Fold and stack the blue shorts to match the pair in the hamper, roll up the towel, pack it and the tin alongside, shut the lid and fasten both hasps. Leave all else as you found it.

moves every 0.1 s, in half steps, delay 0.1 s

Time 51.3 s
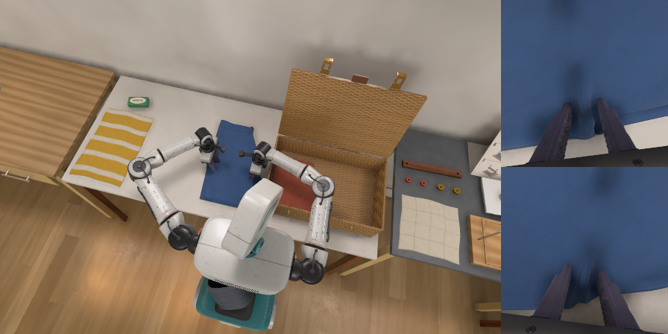C563 R512847414486599504525500597039e579770364 L467847426513599497475500403040e400769382

R502506501499500498493 L498506499500500500493
hold
L500506500498500501493
L500506500498500501500
R500506500
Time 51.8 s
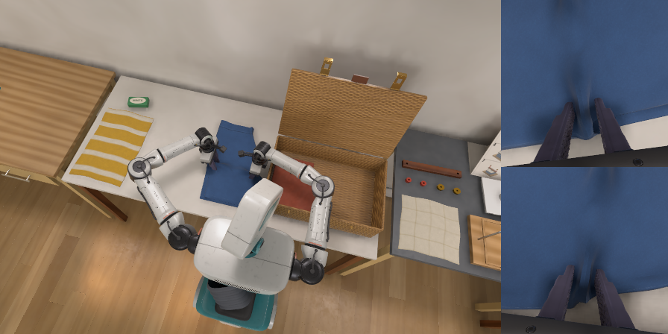C563 R512847414487599504525500597033e579770364 L467847426513599497475500403033e400769382

R500506500500500500493 L498506501500500500492
hold
hold
R502506499498500501492 L499506498498500501493
hold
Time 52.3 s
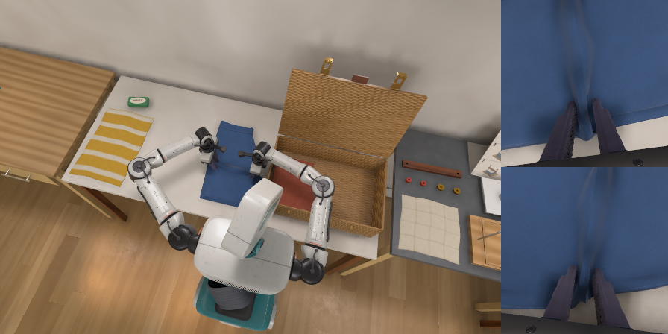C563 R512847414486599504525500597019e579770364 L467847426513599497475500403019e400769381

hold
R500506500499500498493 L500506500500500500493
hold
L498506499500500500493
R502506499500500500493
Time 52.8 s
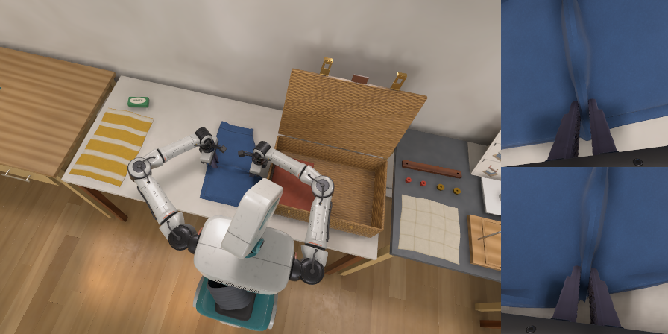C563 R512847414487599504525500597014e578770364 L467847426513599497475501403011e400769382

R502506499500500500493 L499506498498500501500
hold
hold
R499506498498500501495
hold
hold
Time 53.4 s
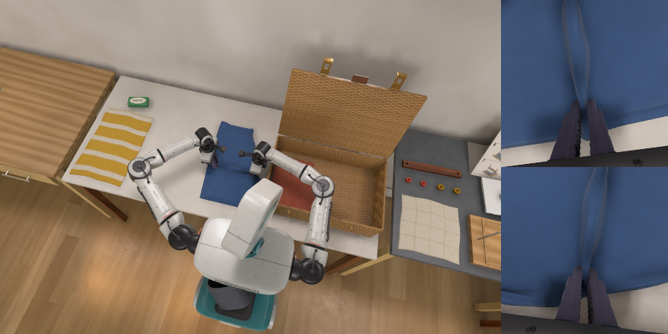C563 R512847414486599504525500597009e579770364 L467847426513599497475501403011e400769382

hold
R502506499
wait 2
R502500499 L498498499
R502492499 L498492499
R500484500 L499486498
R500480500 L499480498
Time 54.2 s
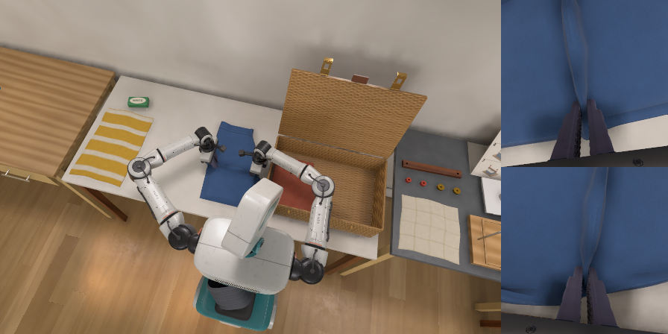C563 R512845414486599503525500597008e579770364 L467845426513599497475500403010e399769381

R499476498 L500476500
R500474500 L500474500
R500472500 L500472500500500500490e501482496
R500472500 L500470500
R502470499 L500468500
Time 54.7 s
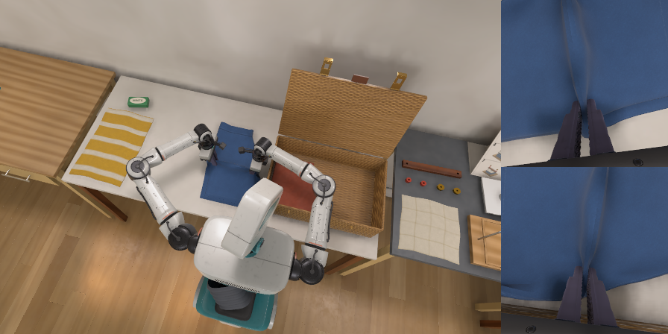C563 R512839414486599503525500597008e579767363 L467838426514599497475500403010e399766381

R500466500 L500468500
R500462500 L500464500
R500462500 L500462500
R501460502 L500460500
R500462500 L500462500
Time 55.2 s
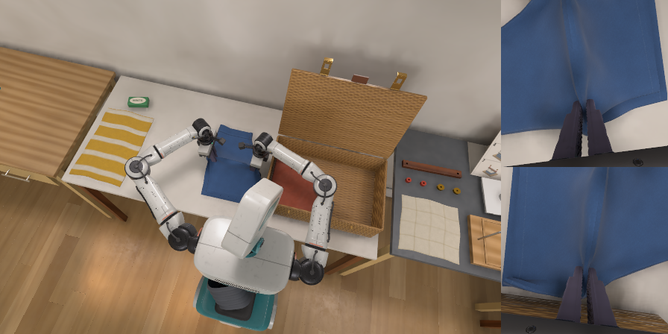C563 R513829414486599503525500597008e578763362 L467829426514599497475500403008e400763380

R499476498 L500476500
L500492500
hold
hold
hold
R500478500504502499500e498480494 L500476500502500499500
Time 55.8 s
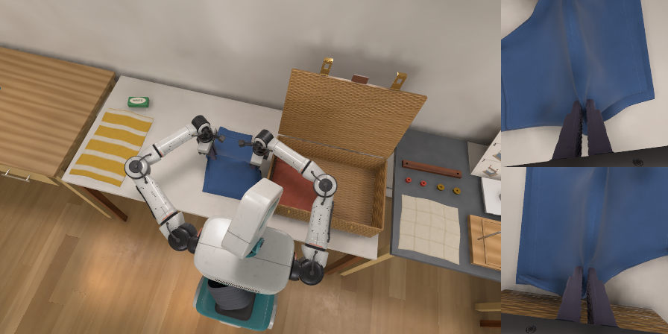C563 R512824414486599503525500597008e578760362 L467824426513599497475500403008e400761380

R500454500506502498500e497470490 L500454500506500498500
R502444499506500498500e497468488 L499444498508500498500
R500446500506500498500 L499446498506500498500
R500446500506500498500 L500448500506500498500
R500446500506500498500 L500446500506500498500
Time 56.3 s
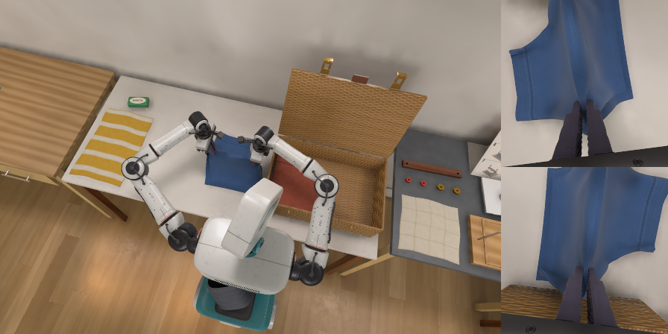C563 R512814414487599508525496597008e577753359 L467814426515599501475505403008e399758377

R502446499508500498500 L500446500506500498500
R499446498508500498500 L500446500506500500500e504476491
R499446498505500497500 L500446500506500500500e503474489
R500448500505500497500 L499446498506500498500
R500448500506500498500 L500448500506500498500
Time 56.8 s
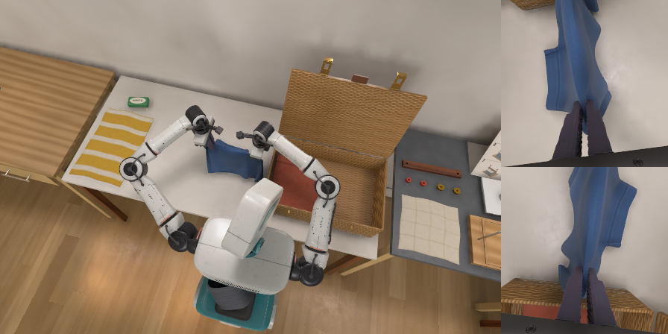C563 R512797414490598514525489596008e575746356 L467797426516598507475511404008e400753375

R500446500506500498500 L500448500506502498500
R500446500508500498500 L500446500508502498500
R500450500508500498500 L498450501508500498500
R500468500 L500468500
hold
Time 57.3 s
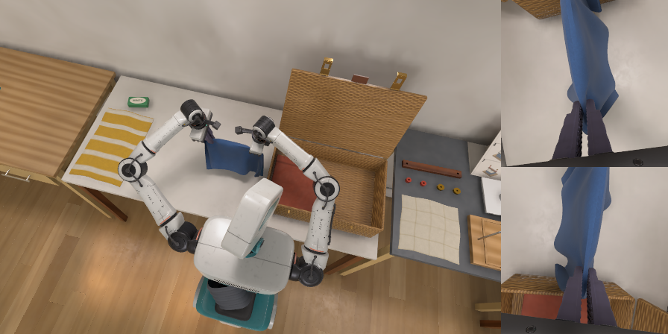C563 R512783414491598520524483595008e573740353 L466784426518597513475518405008e401748373

hold
hold
hold
R500496500 L500496500
R500488500e501486498 L500488500e499484496
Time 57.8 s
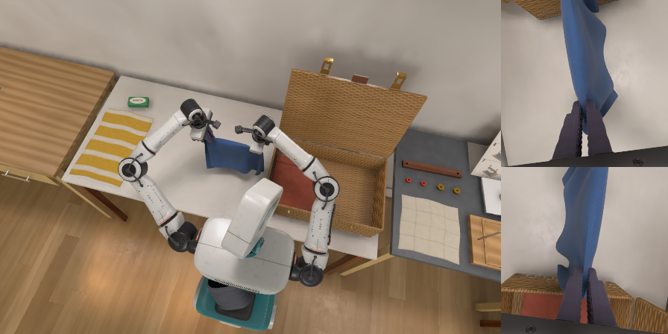C563 R512783414491598520524483595008e572739352 L467783426518598513475517405008e401748373

R499474498e501472498 L500474500e499470496
R501462498e502462499 L499462498e499462498
R502454499e499458498 L499454498e502458499
R501450502e496456499 L500448500e504456501
R500452500e496456499 L500450500e502456501
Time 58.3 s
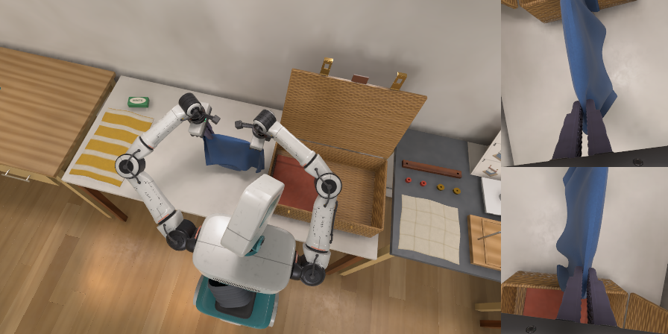C563 R513774414491598520525483595008e572732352 L467774425518598513475517405008e401740373

R500456500e500458500 L500458500e500458500
R500458500e502458499 L500460500e500458500
R500458500e502458499 L500458500e500458500
R500458500e502458499 L500458500e500458500
R500458500e502458499 L500458500e500458500
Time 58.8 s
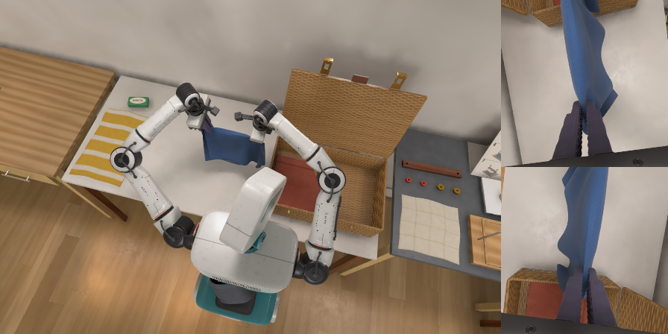C563 R512763414491598520524483595008e571720352 L467763425518598513475517405008e402728373

R500456500e500456500 L500456500e500458500
R500458500e502456499 L500458500e500458500
R500456500e499456498 L500456500e499456498
R502456499e500458500 L500456500e499458498
R499458498e500460500 L500458500e500458500
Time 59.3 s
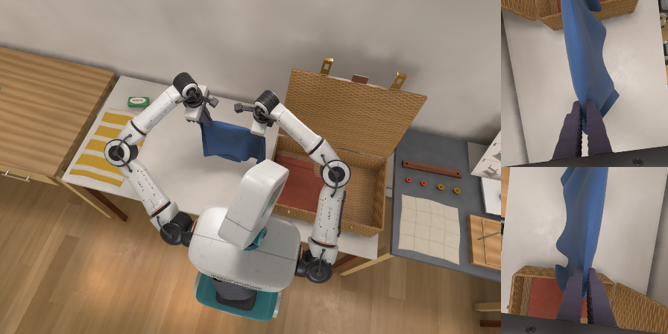C563 R512750414491598520525483595008e571708352 L467750426518598513475517405008e402716373

R500460500e502460499 L500460500e500460500
R500464500e502460499 L500464500e498462501
R500474500e506464500 L499474498e496466499
R500486500e504480501 L498486499e496480499
hold
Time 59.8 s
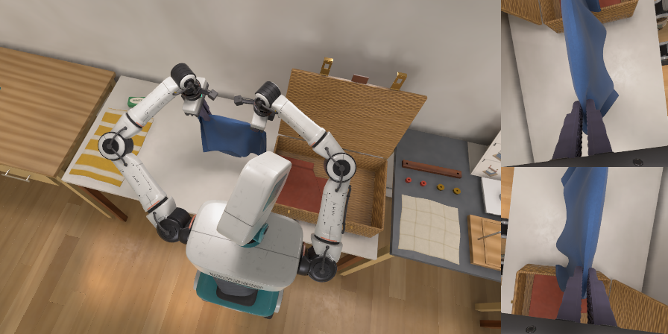C563 R512741414491598520525483595008e572697352 L467741425518598513475517405008e401705373

hold
hold
hold
hold
L500498500
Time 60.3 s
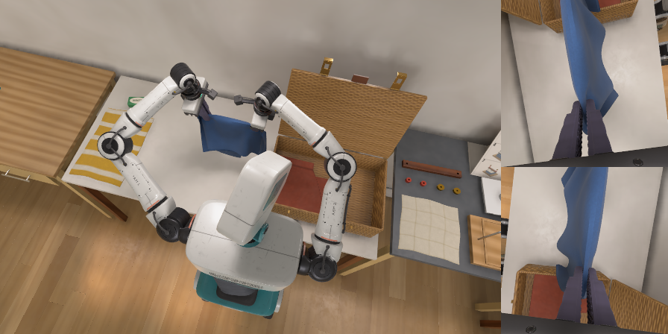C563 R512741414491598520525483595008e572697352 L466741425518598513475517405008e401705373

hold
hold
hold
hold
hold
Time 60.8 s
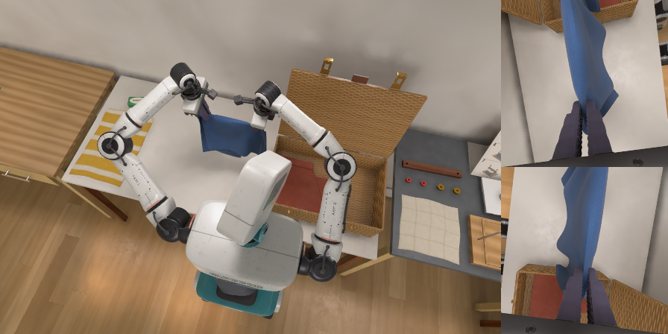C563 R512741414491598520525483595008e572697352 L466741425518598513475517405008e401705373

hold
hold
hold
hold
R513498494502500499500 L514498496502500499500
R527498491504500499500 L525498493504500499500
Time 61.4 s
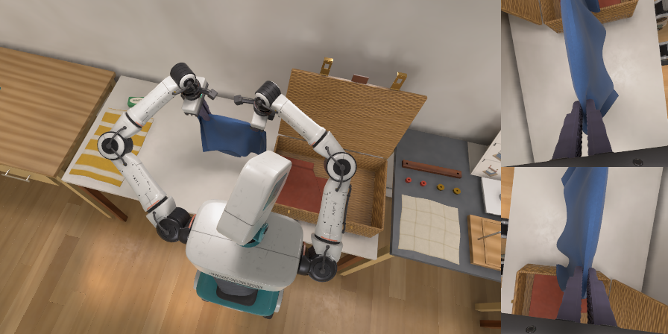C563 R512741414491598520524483595008e572697352 L466741425518598513475517405008e401705373

R537498490506500498500 L534498489506500498500
R539498490 L537496490506500498500
R542498489504500499500 L541498489504500499500
R548498487 L546498488504500499500
R556498485502500499500 L554498485504500499500
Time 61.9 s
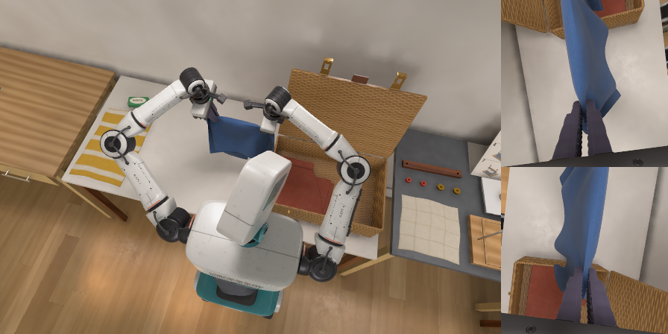C563 R522741411492597524524478595008e583696349 L475741423519597517476521405008e404703374

R562498483504500499500 L558498486504500499500
R566500484 L564500485e538478509
R568500484502500499500 L568500484504500499500e541476508
R572500483502500499500 L573498485e546480508
R574498484503502497500 L574498484503500497500e550482509
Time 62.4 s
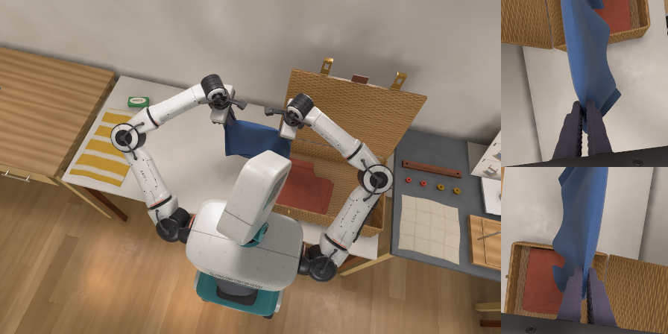C563 R539741407492596527524475594008e599697342 L492741419519596520476524406008e414698377

R576498484 L574498484503500497500
R576500484502500499500 L574498484504500499500
R574500484504500499500 L575498486504500499500
R575500486 L575498486506500498500
R571498487501500498500e537512459 L571500487
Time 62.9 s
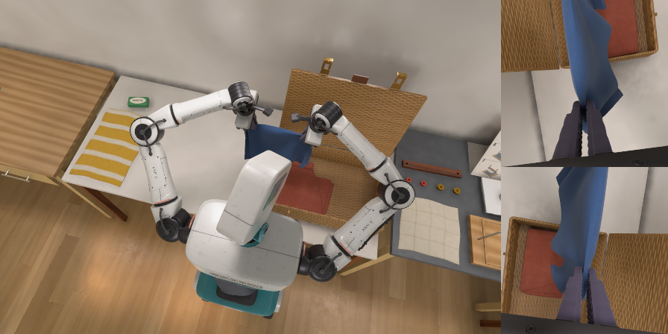C563 R559741403493595530524472593008e613702332 L513741415520595523476527407008e429694380

R569498488503500497500 L567500488504500499500
R565498489 L564498491503500497500
R561500490502500499500 L560498492505500497500e550490493
R558502493504500499500 L559502495506500498500e549490491
R559506495 L559504495506500498500e550496493
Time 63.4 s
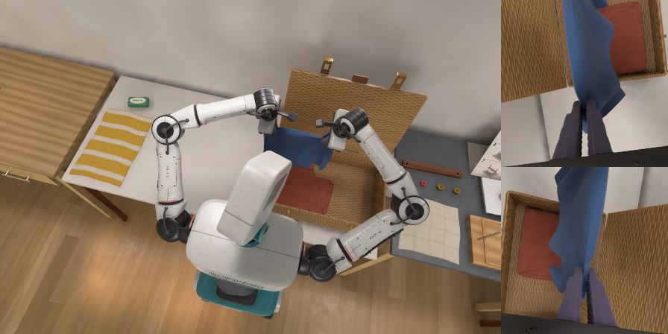C563 R578741400494594533524469592008e623706322 L532741412521594526477530408008e445691379

R560512498503500497500 L560510498506500498500e550504495
R559518503505500497500 L558516501e552506494
R555520504 L553522504504502499500
R549522505504502499500 L550524507505502497500
R538524511506502498500 L538524511505500497500
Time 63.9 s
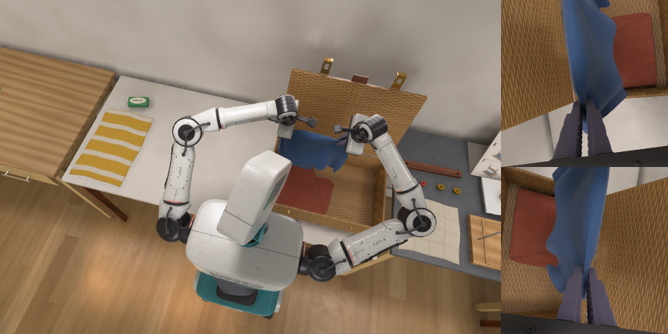C563 R594745400495593536523466591008e629712315 L548744412521593529476534409008e460692378

R526526514506500498500 L526524514506500498500
R517528516504500499500 L515530517506500498500
R510534516504500499500 L509534518
R507538519504500499500 L505538519504500499500
R507542519504500499500 L505542517504500499500
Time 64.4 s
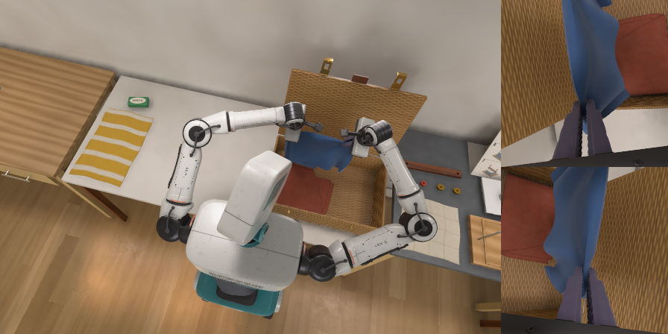C563 R601753404496591540523462589008e632718313 L555753416523592533477538410008e466696380

R507544519504500499500 L505544519504500499500
R505546519504500499500 L505544519504500499500
R505544519504500499500e504512499 L505544517504500499500
R505542517504500499500e503508497 L505542517504500499500
R506538515 L505538517504500499500
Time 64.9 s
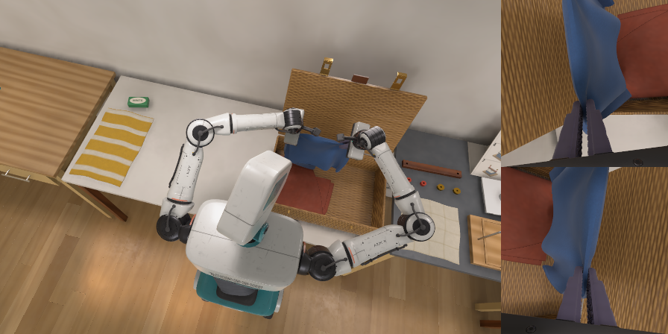C563 R602765410496590543523459588008e633722313 L556765421523590536477541412008e467701383

R506536513502502499500 L504536515
R504534515 L504534515502500499500
R504534514502500499500 L502534514
R504532514 L502532514502500499500
R504532514502500499500 L503530512
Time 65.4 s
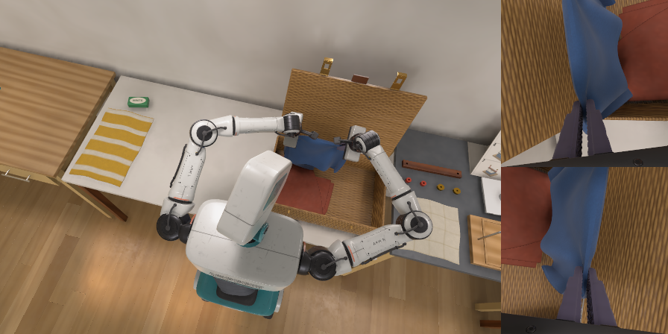C563 R604775414497590544523457588008e633725315 L557776426524590538477543412007e468706385

R503530512 L503530512502500499500
R503528510502500499500 L503528512
R502516506 L502518506
hold
hold
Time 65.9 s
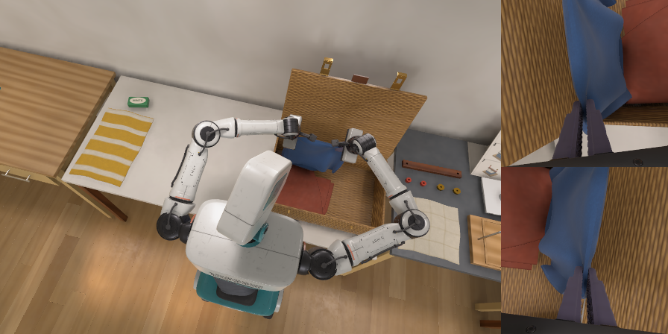C563 R604783417497589545523457587008e633728316 L558783429524589538478544413007e470710387

hold
hold
hold
L498498501
hold
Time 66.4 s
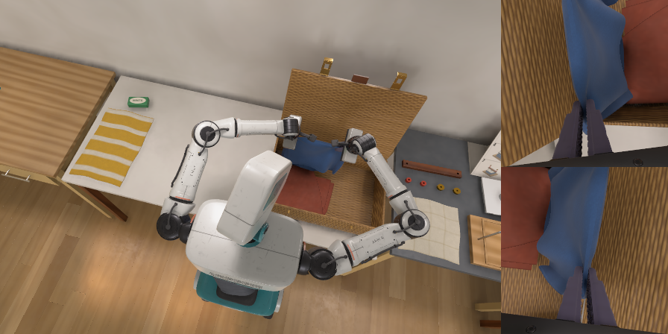C563 R604783417497589545523456587008e633728316 L558783429524589538478544413007e470710387

hold
hold
hold
hold
hold
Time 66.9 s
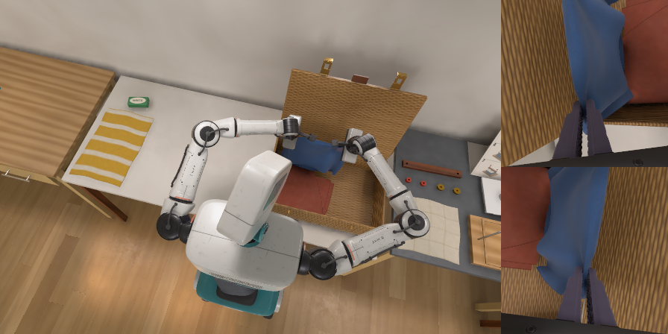C563 R604783417497589545523456587008e633728316 L558783429524589538478544413007e469710387

hold
hold
hold
hold
hold
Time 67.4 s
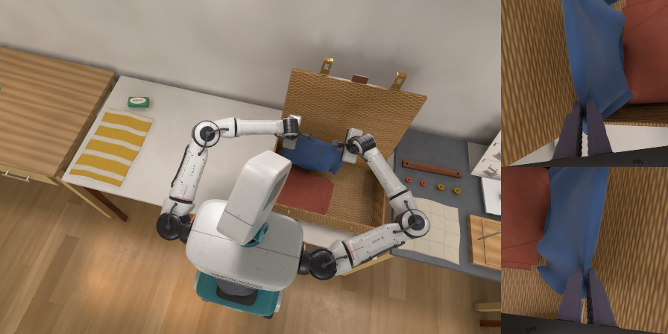C563 R604783417497589545523456587008e633728316 L558783429524589538478544413007e469710387

R494492477498500501500 L492490477498500501500
R488484454494500502500 L484482455494500502500
R488482447492500502500 L482482449490500503500
R489488453490500503500 L486490454490500503500e490480492
R492498461492500502500 L488498462493500504500
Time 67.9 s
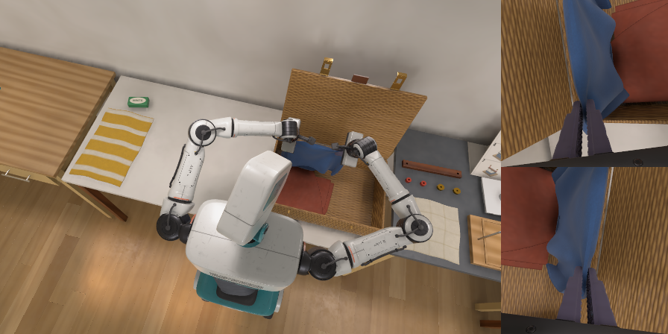C563 R602780409496591542523460589008e634727312 L556780421524591535477540411008e466707386

R492504463494500500500 L489502466
R493506467 L489506466496500501500
R492508471496500501500 L490510470
R496512478 L494510479496500501500
R498512486496500501500e502498491 L496512486
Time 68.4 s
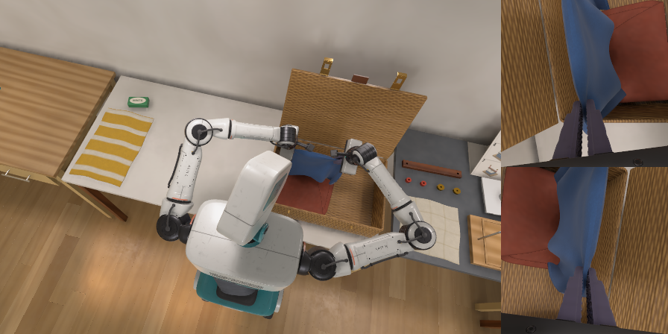C563 R600781399495592538523464590007e636728307 L553781411523592531477536410008e464704385

R500514494e499496498 L498514494
R501514502 L499516502
R502520506 L500518508
R503522512 L502520514
R507522519 L505522519
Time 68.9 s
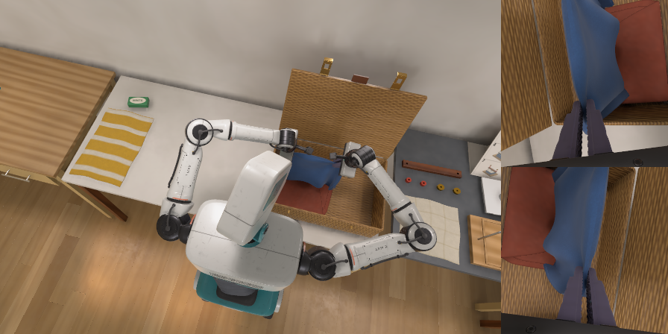C563 R599786398495593536523466591007e636729307 L553785410522593530476535409008e465705386

R508522523 L506522523
R506514515 L502514516
R503504505 L500504506
hold
hold
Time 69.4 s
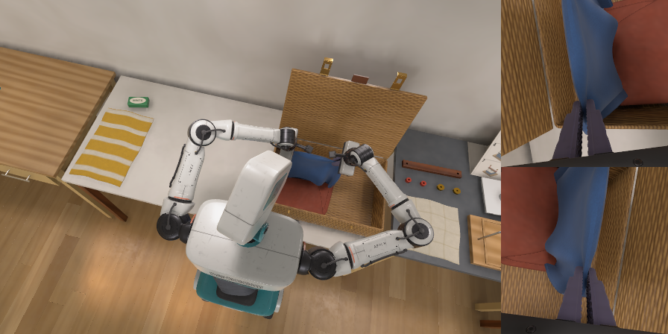C563 R601790402495593536523466591007e635730310 L554790415522593529476534409008e466709387

hold
hold
hold
hold
hold
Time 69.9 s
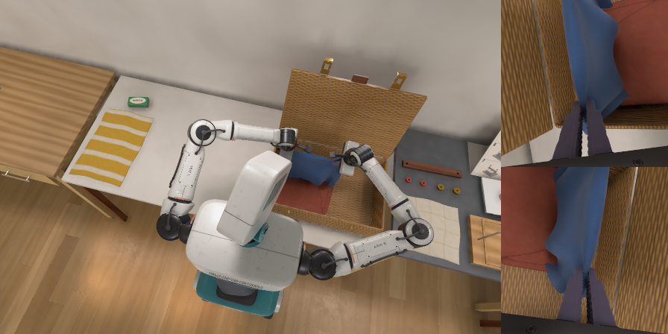C563 R601790402495593536523466591007e635730310 L554790414522593530476535409008e466709387

hold
hold
R503472510502502499500 L501472510
R503444520 L501446520502500499500
R504438524503500497500 L502438524
